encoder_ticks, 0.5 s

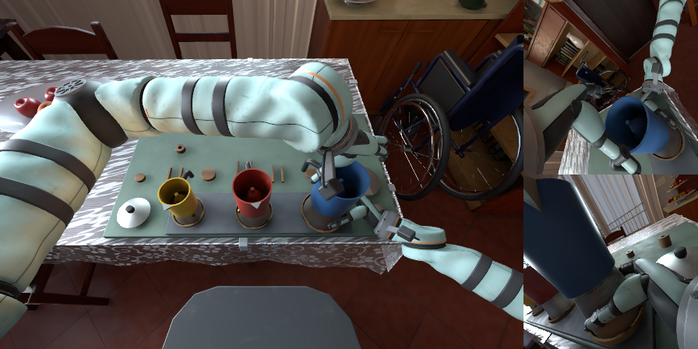R joints 2 62 -35 116 -9 15 124, 370 -162 819, -1 97 -23, 100 1 0, 81, tips 13 -10 103, 18 85 105, 4 86 105. L joints 89 22 -63 111 83 -82 60, 369 -155 979, 6 -5 -100, -34 94 -6, 81, tips 12 27 93, 18 -106 94, 3 -106 94. Torso joints 211. Head 0 49. Camera 152 -4 1318, 52 0 -85, 0 -100 0
2076,2753,1649,3368,1949,2224,3454,81,13,-10,103,18,85,105,4,86,105,3063,2295,1329,3311,2989,1118,2734,81,12,27,93,18,-106,94,3,-106,94,211,2049,2606

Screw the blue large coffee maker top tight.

2076,2752,1649,3368,1949,2222,3454,68,13,28,106,17,63,108,4,67,105,2846,2348,1436,3291,3034,1441,2172,81,13,27,93,18,-106,93,3,-107,94,211,2049,2606
